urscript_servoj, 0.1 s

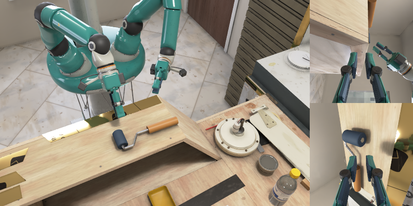R joints -22 34 70 -42 49 125, 677 -104 347, 66 -2 -75, -75 0 -66, 18. L joints 6 26 134 -49 -63 90, 550 94 264, 78 -63 0, 0 0 100, 16. Torso joints 525. Camera 1304 -273 1102, -60 29 -74, 43 90 0
servoj([-0.3858, 0.5875, 1.2192, -0.7366, 0.8553, 2.1865]) # right
rq_move(207) # right
servoj([0.1118, 0.4461, 2.3309, -0.8580, -1.1030, 1.5715]) # left
rq_move(212) # left
set_torso([0.525])

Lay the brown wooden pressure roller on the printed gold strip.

servoj([-0.4233, 0.7223, 1.0074, -0.7184, 0.9589, 2.1916]) # right
rq_move(204) # right
servoj([0.1110, 0.4450, 2.3324, -0.8575, -1.1032, 1.5707]) # left
